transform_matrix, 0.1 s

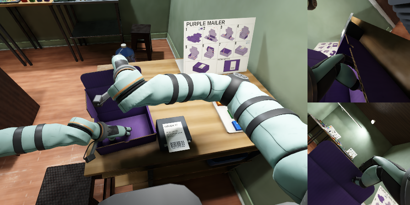R 497 28 1088, 57 6 -82, 82 9 57, 1, tips 13 31 104, 17 44 104, 4 44 104. L 392 72 836, 25 3 -97, -19 98 -2, 44, tips 12 -11 105, 18 -67 106, 3 -68 105. Base. Head -10 46. Camera 120 -12 1387, 61 -12 -78, -17 -99 2
right matrix: -0.109 0.817 0.566 0.497 0.994 0.090 0.061 0.028 -0.001 0.569 -0.822 1.088; gripper: 0.001; thumb: 0.013 0.031 0.104; index: 0.017 0.044 0.104; middle: 0.004 0.044 0.104
left matrix: -0.951 -0.185 0.249 0.392 -0.184 0.982 0.026 0.072 -0.250 -0.021 -0.968 0.836; gripper: 0.044; thumb: 0.012 -0.011 0.105; index: 0.018 -0.067 0.106; middle: 0.003 -0.068 0.105
base: 0.000 0.000 0.000
head: -0.173 0.802

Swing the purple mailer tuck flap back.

right matrix: -0.109 0.816 0.567 0.499 0.994 0.090 0.061 0.028 -0.001 0.571 -0.821 1.088; gripper: 0.000; thumb: 0.015 0.049 0.096; index: 0.017 0.036 0.100; middle: 0.004 0.038 0.102
left matrix: -0.952 -0.187 0.243 0.392 -0.187 0.982 0.027 0.073 -0.244 -0.020 -0.970 0.826; gripper: 0.043; thumb: 0.017 -0.015 0.105; index: 0.019 -0.073 0.106
